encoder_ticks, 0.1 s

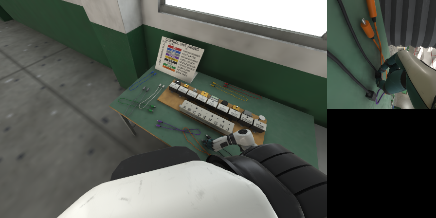R joints -29 45 67 -65 76 -11, 198 -345 16, 58 40 -71, -55 83 2, 0, tips 14 37 123, 19 60 126, 6 44 70, -10 40 62, -21 39 56. Torso joints 433. Base. Head -12 57. Camera 57 -18 762, 53 -11 -84, -21 -98 0
1722,2561,2807,1307,2913,1921,0,14,37,123,19,60,126,6,44,70,-10,40,62,-21,39,56,433,0,0,2048,1908,2701

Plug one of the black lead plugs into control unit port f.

1726,2558,2797,1297,2910,1917,0,18,55,116,19,37,116,6,44,67,-10,40,59,-20,40,55,433,0,0,2048,1908,2701
